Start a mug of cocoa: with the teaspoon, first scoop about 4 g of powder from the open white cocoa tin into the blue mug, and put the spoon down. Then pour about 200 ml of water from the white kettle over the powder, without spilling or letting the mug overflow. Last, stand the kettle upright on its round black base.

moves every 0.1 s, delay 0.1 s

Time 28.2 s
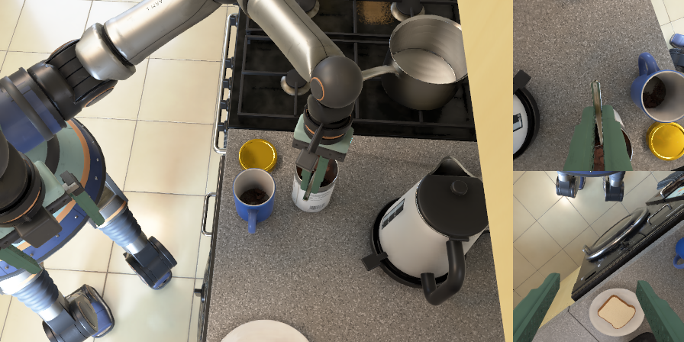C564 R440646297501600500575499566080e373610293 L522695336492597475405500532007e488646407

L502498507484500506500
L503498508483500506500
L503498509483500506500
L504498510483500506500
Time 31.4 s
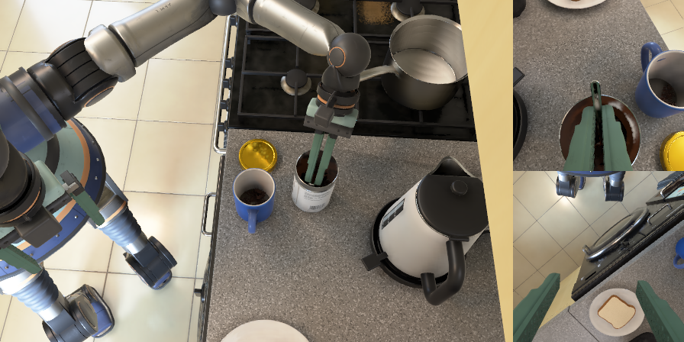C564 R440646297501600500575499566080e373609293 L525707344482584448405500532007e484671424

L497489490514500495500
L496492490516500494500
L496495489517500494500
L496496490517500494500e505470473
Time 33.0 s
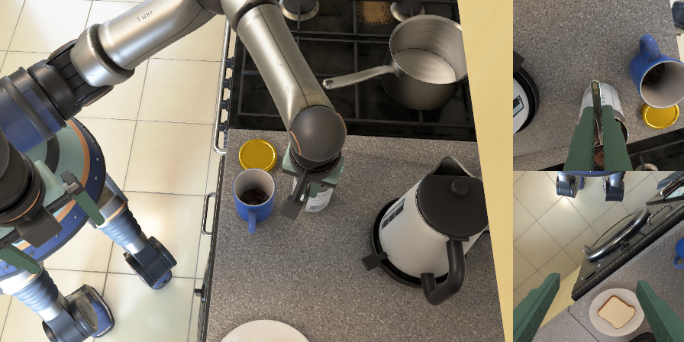C564 R440646297501600500575499566080e373609293 L521694333504599510405500532007e487635391

L500501500498500501500
L500501500495500502500
L500502501491500503500
L501502502488500504500
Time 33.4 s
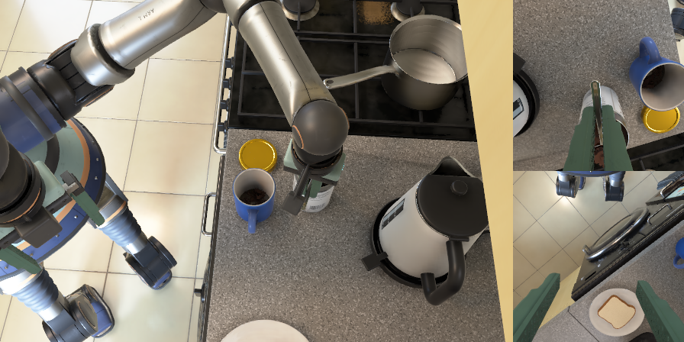C564 R440646297501600500575499566080e373609293 L521694333502600505405500532007e487636393

L501502503486500505500
L501501504484500506500
L502500505483500506500
L502499506483500506500
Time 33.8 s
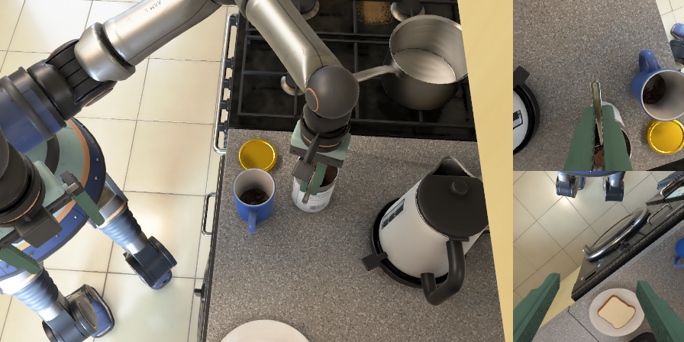C564 R440646297501600500575499566080e373609293 L522695335494598482405500532007e488644405

L502498507484501506500
L503498508484501506500
L503498508483500506500
L503498509483500506500
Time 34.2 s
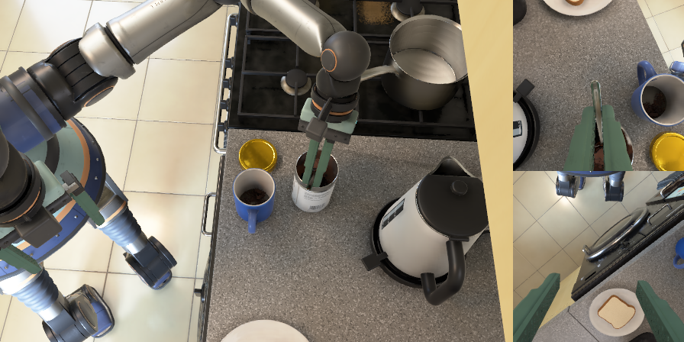C564 R440646297501600500575499566080e373609293 L523694338486589458405500533007e487655415

L503498509484500506500
L504499510484500506500
L504500510483500506500
L504500511483500506500
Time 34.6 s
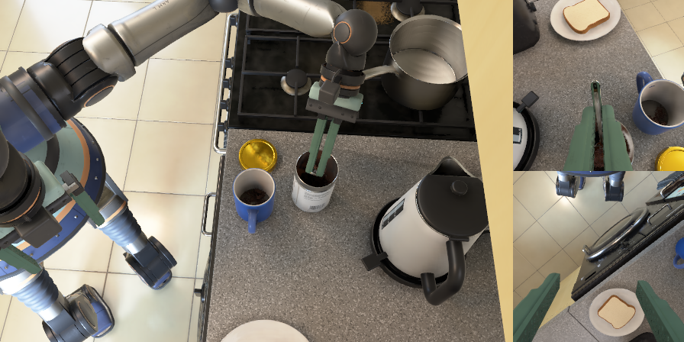C564 R440646297501600500575499566080e373609293 L524693342478574436405500532007e484668423

L504500511483500506500
L504500511484500506500
L503500511485501506500
L503500509487501505500
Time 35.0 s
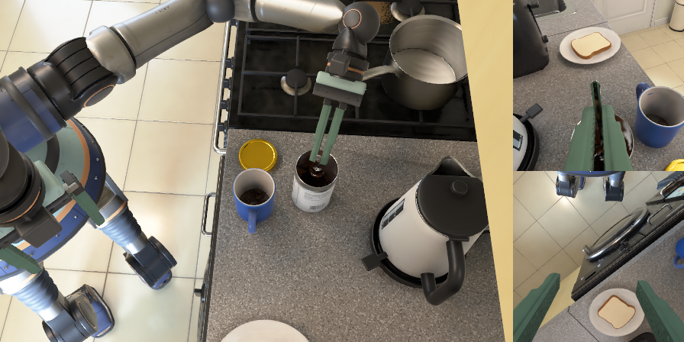C564 R440646297501600500575499566080e373609293 L526693347473553420405500532007e481679427

L502500507490500504500
L501500504494500502500
L499503498499500500500
L497506492504500499500
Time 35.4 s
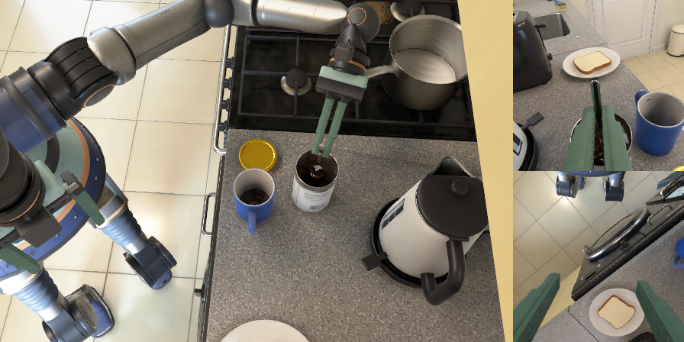C564 R440646297501600500575499566080e373609293 L527694350471541414405500532007e480683428

L496512489506500498500
L496516488507500498500
L497519491505500499500e500494501
L499519496502500499500
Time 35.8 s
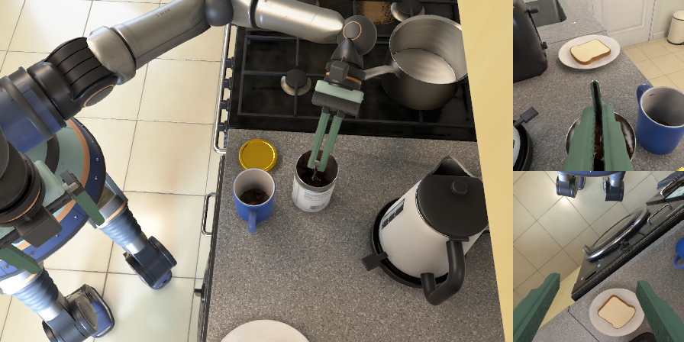C564 R440646297501600500575499566080e373609293 L525699345471549418406500533007e480682428

L500518499501500499500
L500517500502500499500
L499512499506500498500
L499506498510499496500
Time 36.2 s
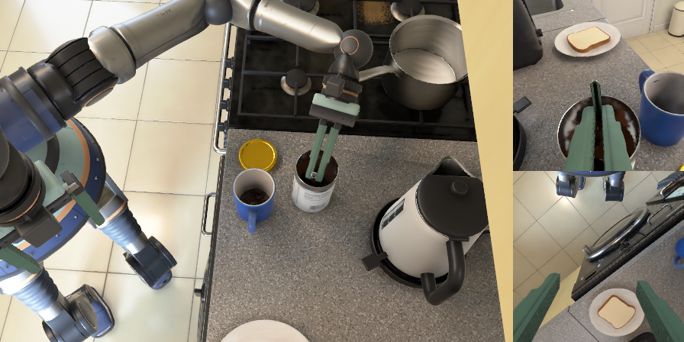C564 R440646297501600500575499566080e373609293 L525707345472552420406500533007e480682428

L500504499514499495500
L501505501516500494500
L502505503516500494500
L502504504515500495500
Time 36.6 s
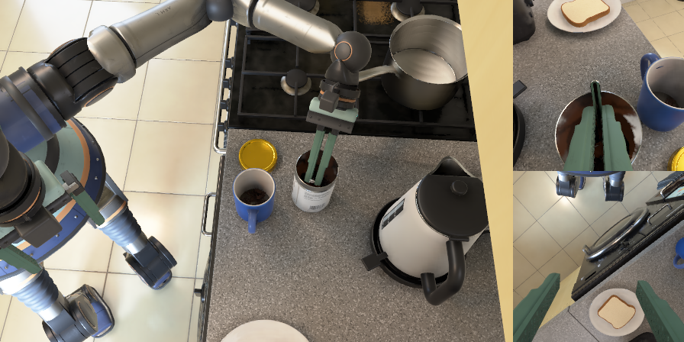C564 R440646297501600500575499566080e373609293 L525709344477570433405500532007e481678427

L500498501512500496500
L499492497509500497500
L498488495509500497500
L497487493510500496500
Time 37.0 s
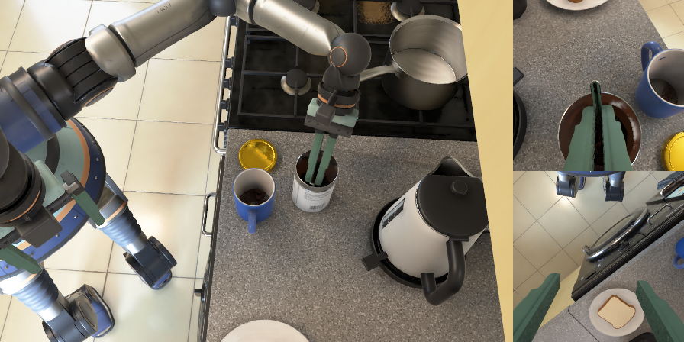C564 R440646297501600500575499566080e373609293 L525708344481582446405500532007e484672424

L496488491512500495500
L496490490515500495500
L496493490516500495500
L497496490516500494500
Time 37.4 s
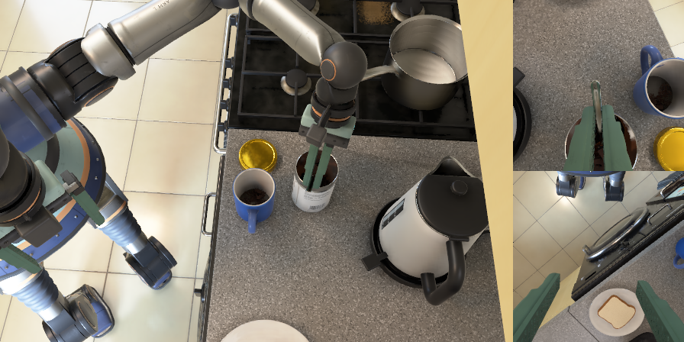C564 R440646297501600500575499566080e373609293 L523703340488592464405500532007e487661418

L497497491517500494500
L497497491517500494500
L497497491516500494500e503476469
L497496492516500494500
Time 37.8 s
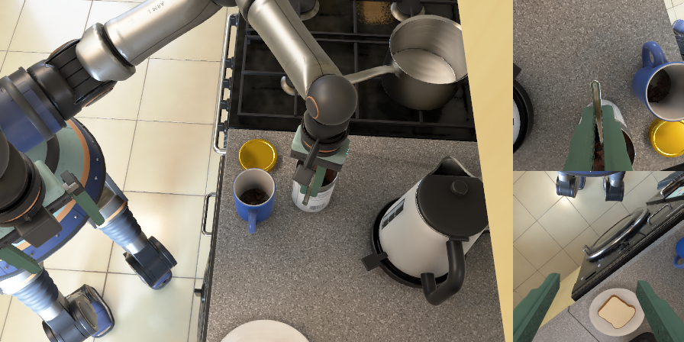C564 R440646297501600500575499566080e373609293 L522701336496599489405500533007e489647406

L498491494513500495500
L498486496510500496500
L499484498506500498500
L499486499503500499500
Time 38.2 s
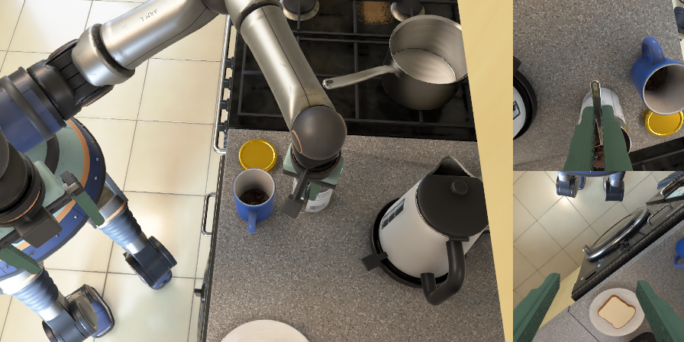C564 R440646297501600500575499566080e373609293 L521697334503600508405500533007e488638394

L500492499
L500498499501500500500
L500500500
hold
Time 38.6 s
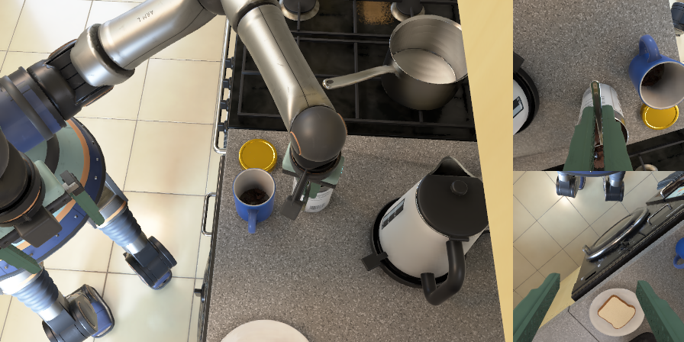C564 R440646297501600500575499566080e373609293 L521694333503599510405500533007e487636392

hold
hold
hold
hold
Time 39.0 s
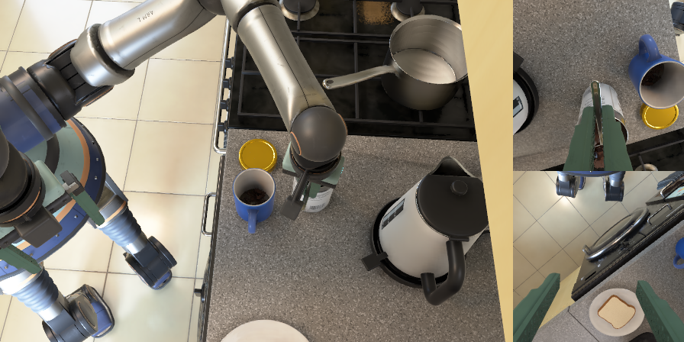C564 R440646297501600500575499566080e373609293 L521694333503599510405500533007e487636391

hold
L500500500498500501500
L501501500495500501500
L501502501491500503500
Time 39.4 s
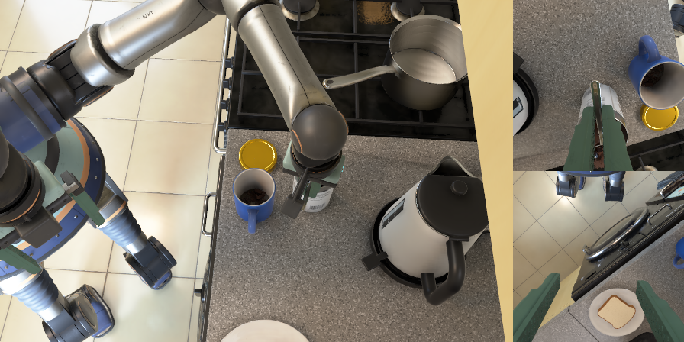C564 R440646297501600500575499566080e373609293 L521694333502600508405500532007e488636392

L501502502488500504500
L501502503485500505500
L501501504484500506500
L501500505484500506500
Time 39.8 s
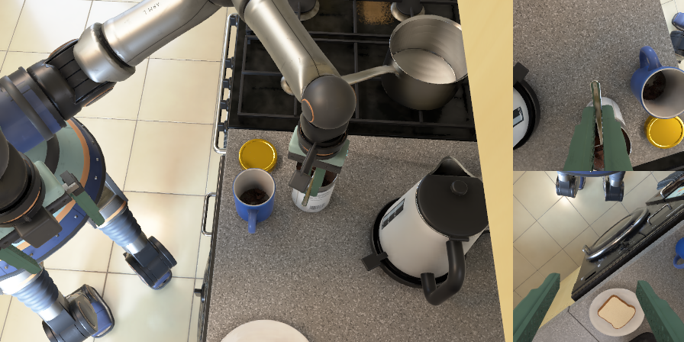C564 R440646297501600500575499566080e373609293 L521695334496599488405500532007e488642401

L502499506483500506500
L502498507483500506500
L503498508483500506500
L503498508484501506500
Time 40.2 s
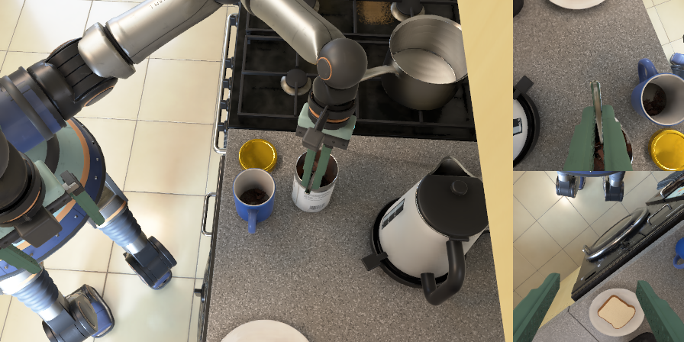C564 R440646297501600500575499566080e373609293 L522694337488592463405500532007e487653413

L503498509484500506500
L503498509484500506500
L504499510483500506500
L504500511483500506500
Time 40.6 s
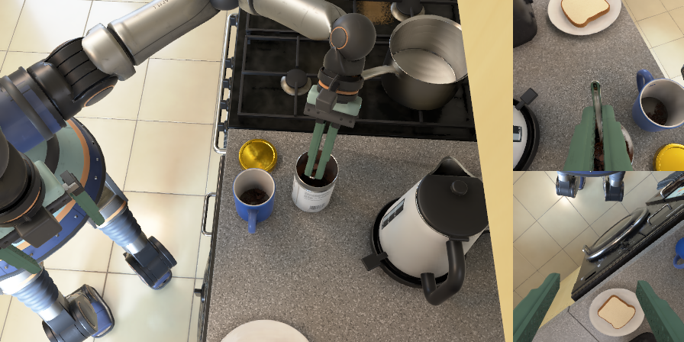C564 R440646297501600500575499566080e373609293 L524693341480578441405500532007e485665421

L504500511483500506500
L504500511484501506500
L504500512484501506500
L503500511485500506500
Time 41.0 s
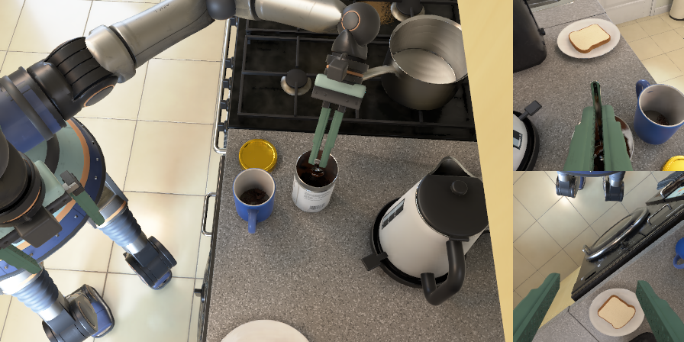C564 R440646297501600500575499566080e373609293 L525693346474559423405500533007e482676426

L503500509487500505500
L503500507490500504500
L502500504494500502500
L499502499499500500500
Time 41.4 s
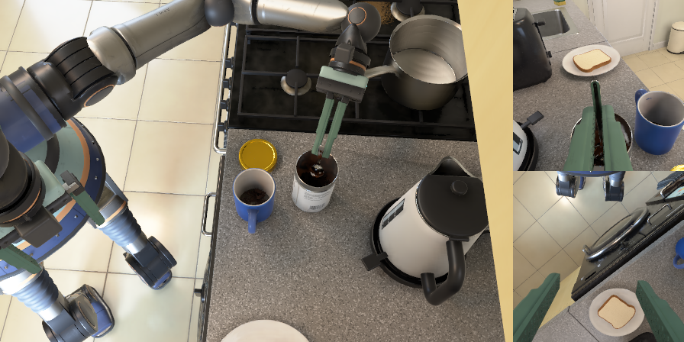C564 R440646297501600500575499566080e373609293 L527693350471542414405500532007e480682428

L497505493503500499500
L496509489506500498500
L496514489507500497500
L497517492505500498500
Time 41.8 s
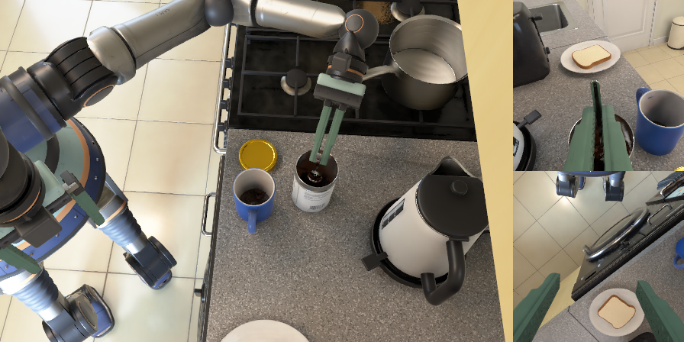C564 R440646297501600500575499566080e373609293 L526696347471547417405500533007e480682428

L499519497e499498502
L500519499501500500500e498500502
L500517499502500500500e498502501
L500511498505500498500e500497500
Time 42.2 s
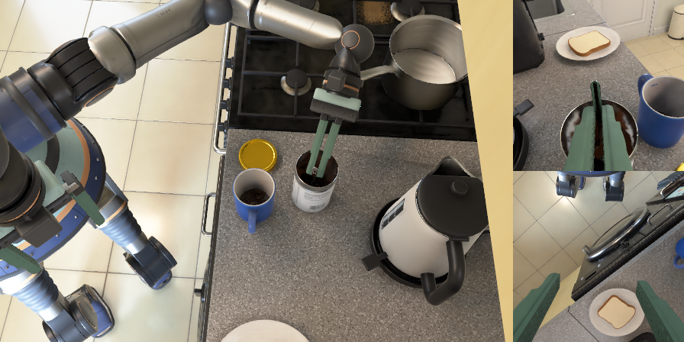C564 R440646297501600500575499566080e373609293 L525704345472551418405500533007e480682428

L499507497510500496500
L499505497514500495500
L500505498516500494500
L501505501516499494500
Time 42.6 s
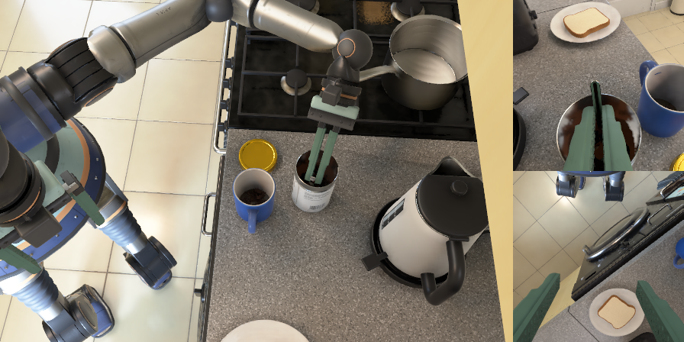C564 R440646297501600500575499566080e373609293 L525708344475565428405500533007e481679427

L501503503515499495500
L500499502513500496500
L499494498510500496500
L498490494510500496500
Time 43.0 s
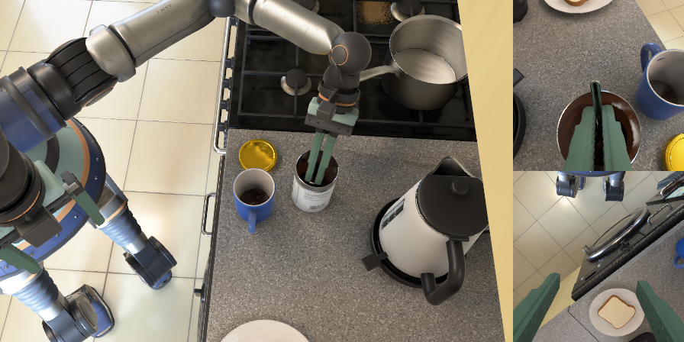C564 R440646297501600500575499566080e373609293 L525708345480580443405500532007e483673425

L497488493511500496500
L497490491513500496500
L496491490515500495500
L496494490516500494500
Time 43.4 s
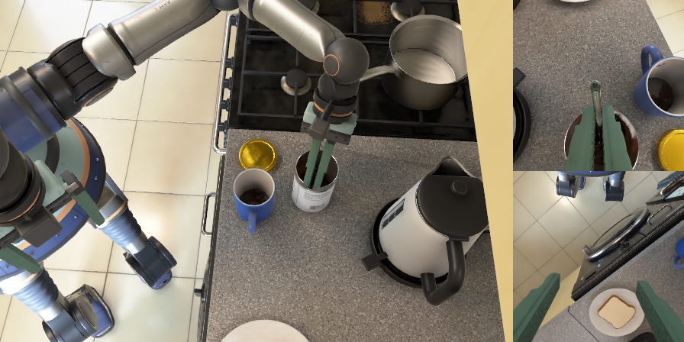C564 R440646297501600500575499566080e373609293 L524704341486590459405500532007e486664420

L497496490516500494500
L497497491517500494500
L497497492516500494500
L497497492516500494500e502478471
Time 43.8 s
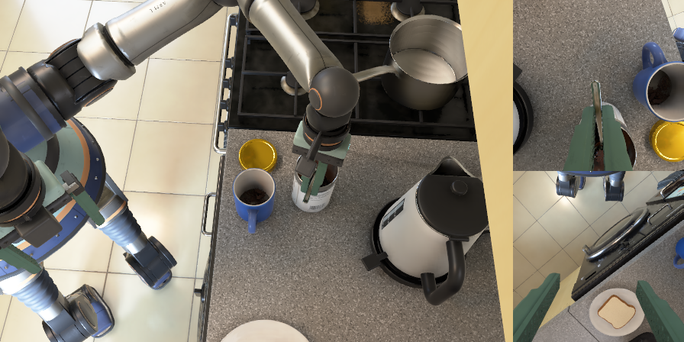C564 R440646297501600500575499566080e373609293 L522702337494599484405500532007e488650409

L497496492515500495500
L498491494513500496500
L498485496510500497500
L499484497506500498500
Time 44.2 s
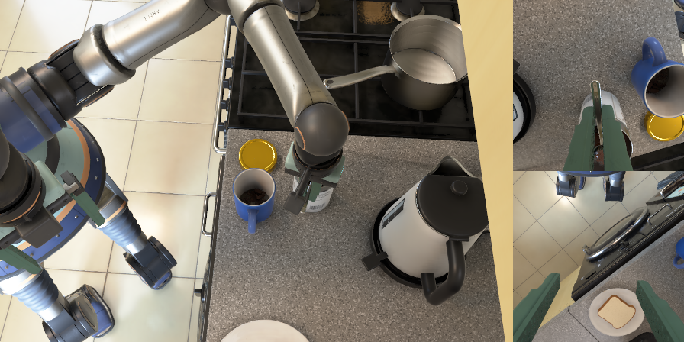C564 R440646297501600500575499566080e373609293 L521699334502600505405500532007e489640396

L499486498503500498500
L500492500
L500497500
hold
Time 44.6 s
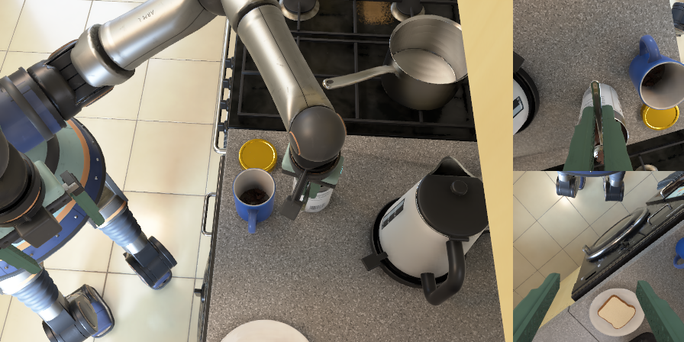C564 R440646297501600500575499566080e373609293 L521694333504599510405500532007e488636392

hold
hold
L500500500498500501500
L501501501496500502500
